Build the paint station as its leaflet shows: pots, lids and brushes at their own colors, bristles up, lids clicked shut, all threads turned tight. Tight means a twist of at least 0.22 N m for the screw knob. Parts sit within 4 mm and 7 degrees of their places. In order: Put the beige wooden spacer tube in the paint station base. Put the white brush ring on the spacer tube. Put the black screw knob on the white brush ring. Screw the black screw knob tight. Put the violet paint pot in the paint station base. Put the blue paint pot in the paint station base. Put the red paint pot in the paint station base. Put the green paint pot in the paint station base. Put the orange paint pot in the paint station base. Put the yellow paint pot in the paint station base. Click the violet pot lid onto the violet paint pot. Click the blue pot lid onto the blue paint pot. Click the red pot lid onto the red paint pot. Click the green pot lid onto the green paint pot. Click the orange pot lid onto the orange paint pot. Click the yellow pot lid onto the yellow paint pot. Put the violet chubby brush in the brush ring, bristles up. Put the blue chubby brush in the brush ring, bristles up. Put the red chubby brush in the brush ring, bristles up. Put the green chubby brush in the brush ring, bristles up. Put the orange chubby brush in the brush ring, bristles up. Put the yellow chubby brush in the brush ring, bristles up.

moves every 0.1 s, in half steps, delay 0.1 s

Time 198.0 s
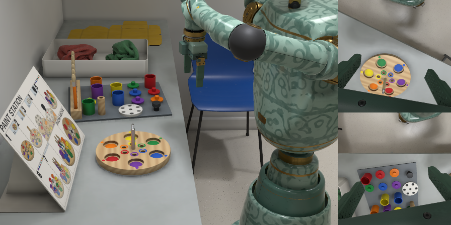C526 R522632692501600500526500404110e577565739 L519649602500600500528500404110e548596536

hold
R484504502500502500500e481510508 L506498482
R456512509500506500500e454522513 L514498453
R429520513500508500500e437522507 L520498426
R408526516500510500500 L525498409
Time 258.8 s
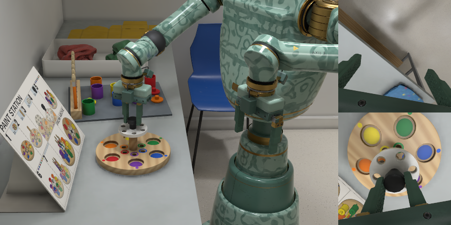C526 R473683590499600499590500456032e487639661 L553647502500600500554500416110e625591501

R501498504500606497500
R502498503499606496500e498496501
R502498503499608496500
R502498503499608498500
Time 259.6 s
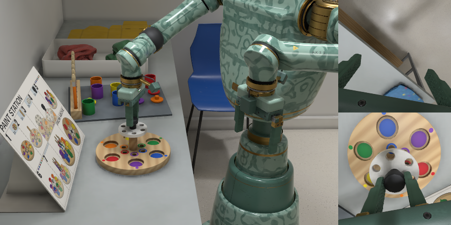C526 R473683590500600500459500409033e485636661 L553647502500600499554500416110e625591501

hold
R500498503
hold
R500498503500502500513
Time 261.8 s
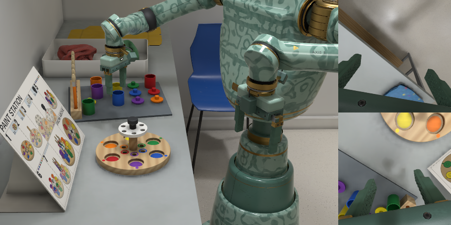C526 R455674636500600500449500414065e481628703 L553647502500600500554500416110e625591501

R460514605503496500500e527488570
R460514605503496500500e529488563
R460514605500494500500
R460514605500494500500
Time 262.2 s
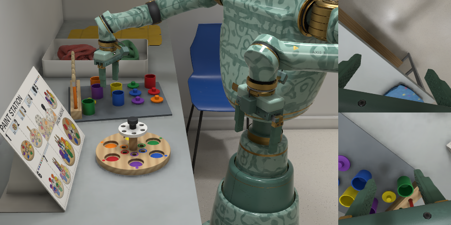C526 R447677658500600500453500412065e486626718 L553647502500600500554500416110e625591501

R460514605500494500500
R461516602501494502500
R461520602501494502500
R462528601501494502500
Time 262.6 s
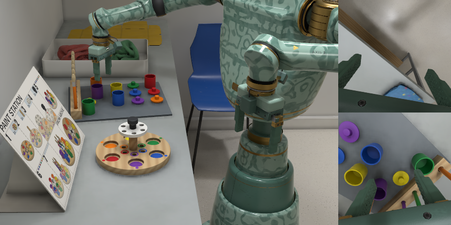C526 R438680679500600500457500410065e491620728 L553647502500600499554500416110e625591501

R465536594500494500500
R475550565
R486554534
R497538510
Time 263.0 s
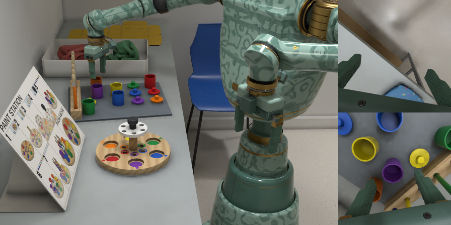C526 R431688698500600500460500408065e494620731 L553647502500600499554500416110e625591501

R500514500
hold
hold
hold
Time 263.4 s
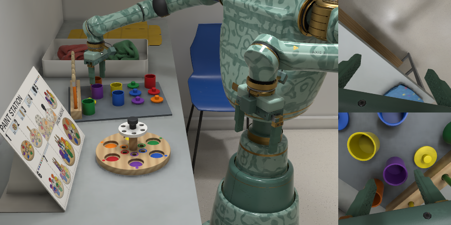C526 R430692700500600500460500408065e494622730 L553647502500600499554500416110e625591501

hold
hold
R502498499
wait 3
R497520502
R495540504
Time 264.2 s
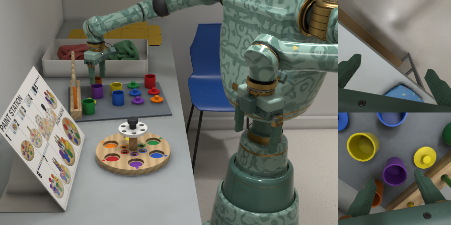C526 R430692699500600500460500408065e494622730 L553647502500600499554500416110e625591501

R494552502
R498546501
R500528500
R501510502
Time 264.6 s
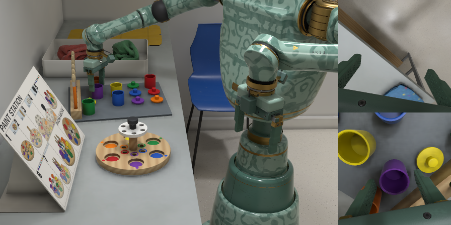C526 R429702700500600500460500408065e494627726 L553647502500600499554500416110e625591501

hold
R500498500500500500476
R500498500
hold
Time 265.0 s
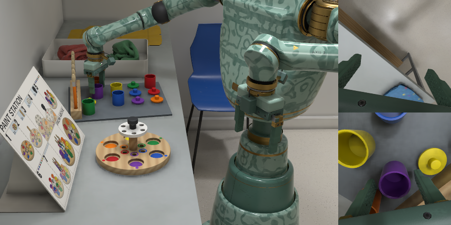C526 R429703700500600500460500408065e494628726 L553647502500600499554500416110e625591501

hold
hold
hold
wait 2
R502470499
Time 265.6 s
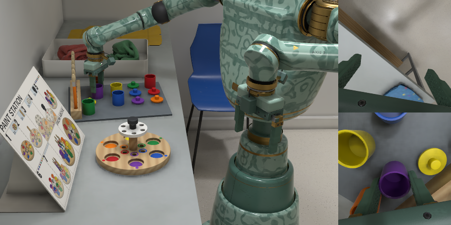C526 R430703700500600500460500408046e494628726 L553647502500600499554500416110e625591501

R503440495
R509424475501498502500
R519426452500492500500
R525436435500480500500
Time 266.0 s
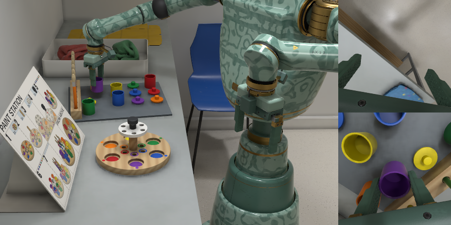C526 R430693698499600500461500408046e494623729 L553647502500600499554500416110e625591501

R527448425499468498500e490500490
R532456414502462499500e485510478
R535460406502462499500e482518468
R538462399500464500500e478516462
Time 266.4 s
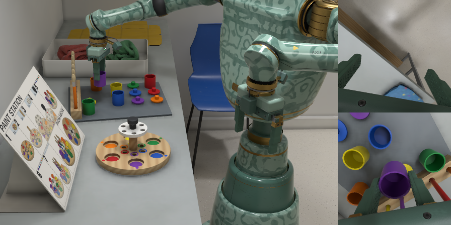C526 R436682682499600500479500402046e492621728 L553647502500600499554500416110e625591501

R538466396499464498500e474516454
R538468396500464500500e472518445
R538472396500464500500
R540476395500462500500
